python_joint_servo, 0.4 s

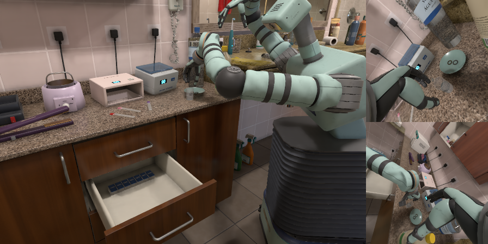R joints 161 71 -66 109 -128 141 -159, 456 -128 646, 0 0 -100, 100 0 0, 81, tips 13 -10 103, 18 89 104, 3 90 105. L joints 120 31 -59 87 93 -89 61, 621 -115 415, 8 0 -100, -68 73 -6, 38, tips 12 -15 105, 18 -65 106, 4 -65 105. Torso joints 22. Camera 561 899 673, 9 -91 -41, -100 -10 -1
right.servo_j([2.816, 1.247, -1.150, 1.899, -2.238, 2.456, -2.782])
right.gripper.move(0.081)
right.move_thumb(0.013, -0.010, 0.103)
right.move_index(0.018, 0.089, 0.104)
right.move_middle(0.003, 0.090, 0.105)
left.servo_j([2.087, 0.549, -1.027, 1.520, 1.625, -1.558, 1.060])
left.gripper.move(0.038)
left.move_thumb(0.012, -0.015, 0.105)
left.move_index(0.018, -0.065, 0.106)
left.move_middle(0.004, -0.065, 0.105)
torso.move(0.022)

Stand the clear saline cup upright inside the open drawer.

left.servo_j([2.098, 0.480, -1.011, 1.394, 1.677, -1.544, 0.964])
left.gripper.move(0.058)
left.move_thumb(0.012, -0.005, 0.104)
left.move_index(0.018, -0.074, 0.106)
left.move_middle(0.004, -0.075, 0.105)
